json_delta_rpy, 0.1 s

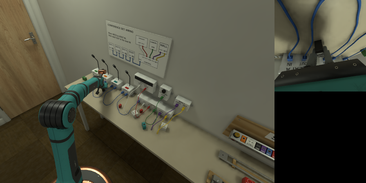R 644 586 29, 39 42 -82, -74 68 0, 22. Base. Camera 180 -367 880, 53 54 -65, 74 -67 5

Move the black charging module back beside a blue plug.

{"arm": {"position": {"x": -0.7, "y": 0.2, "z": -0.8}, "grip": 0.34}}
